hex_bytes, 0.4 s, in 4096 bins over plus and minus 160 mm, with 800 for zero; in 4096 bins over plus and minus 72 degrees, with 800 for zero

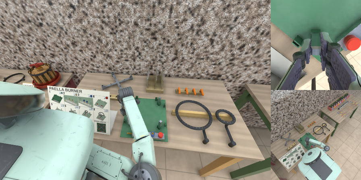R -60 700 412, 1 100 0, 62 -1 -79, 15. Base. Camera 785, -2 72 70, 100 3 0

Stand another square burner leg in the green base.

805803809800800800C98800800800
